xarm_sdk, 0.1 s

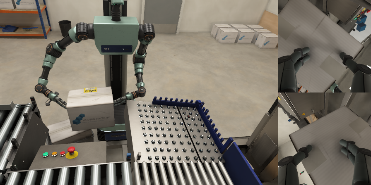R 293 -401 585, 46 81 -37, -53 -8 -84, 74, tips 0 -41 145, 12 47 146, -12 52 146. L 285 -23 583, 27 -94 -21, 57 -2 82, 79, tips 0 49 146, 12 -47 147, -12 -48 147. Camera 1452 -63 1613, -77 15 -62, 14 99 7
right.set_servo_cartesian([292.9, -401.1, 584.9, -113.6, 23.3, -39.2])
right.set_gripper_position(496)
right.move_thumb(0.0, -41.3, 144.9)
right.move_index(11.5, 46.9, 146.5)
right.move_middle(-11.5, 51.9, 145.8)
left.set_servo_cartesian([284.9, -22.9, 583.1, 104.5, 32.2, 23.6])
left.set_gripper_position(532)
left.move_thumb(0.0, 48.7, 145.7)
left.move_index(11.5, -47.1, 146.5)
left.move_middle(-11.5, -47.7, 146.5)

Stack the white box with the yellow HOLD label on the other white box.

right.set_servo_cartesian([287.6, -396.7, 572.7, -113.9, 22.3, -40.3])
right.set_gripper_position(520)
right.move_thumb(0.0, -47.6, 144.9)
right.move_index(11.5, 46.7, 146.5)
right.move_middle(-11.5, 47.0, 146.1)
left.set_servo_cartesian([283.0, -41.2, 569.9, 101.8, 33.3, 21.7])
left.set_gripper_position(430)
left.move_thumb(0.0, 51.0, 145.3)
left.move_index(11.5, -47.2, 146.5)
left.move_middle(-11.5, -31.4, 147.3)
